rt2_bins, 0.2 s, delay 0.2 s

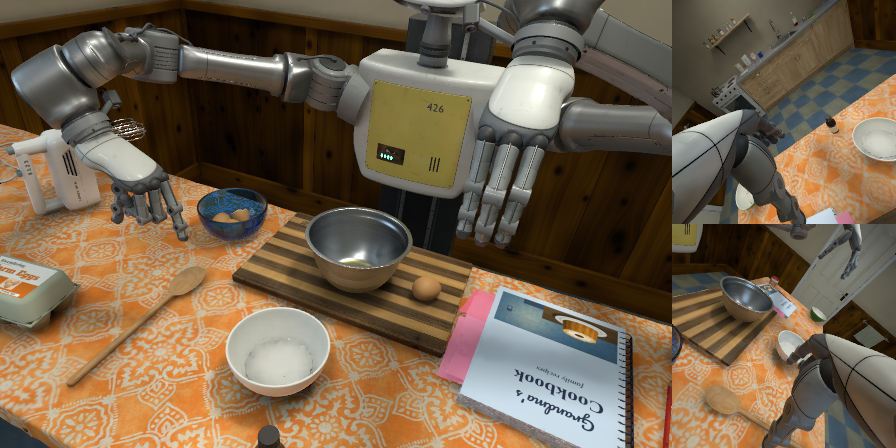R 653 -268 171, 0 2 -100, 0 100 2, 73, tips 9 -10 133, 17 112 134, 7 47 80, -11 44 71. L 627 205 339, 0 0 -100, -100 0 0, 104, tips 9 10 133, 25 -112 135, 6 -113 135, -11 -113 131. Camera 1087 225 579, -77 -32 -55, -42 91 6

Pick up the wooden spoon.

0 130 128 120 128 128 128 114 129 133 128 128 121 128 128 128 128 128 128 128 128 128 128 128 128 128 0 128 128 128 128 128 128 128 128 128 128 128 128
